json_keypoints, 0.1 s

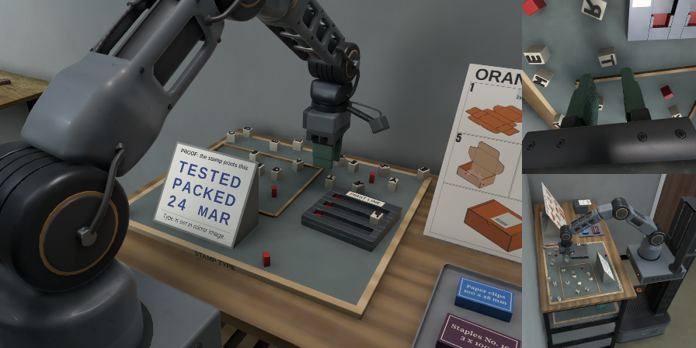R 609 -49 75, 0 0 -100, -100 -5 0, 29. Base. Camera -141 -353 469, 75 45 -47, 52 -86 0
{"arm": {"points": [609.5, -49.2, 194.7, 633.9, -48.2, 74.6, 584.8, -50.6, 74.7]}, "base": [0.0, 0.0, 0.000]}

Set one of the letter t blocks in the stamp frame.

{"arm": {"points": [609.1, -48.7, 190.7, 633.4, -47.4, 70.6, 584.4, -50.3, 70.7]}}
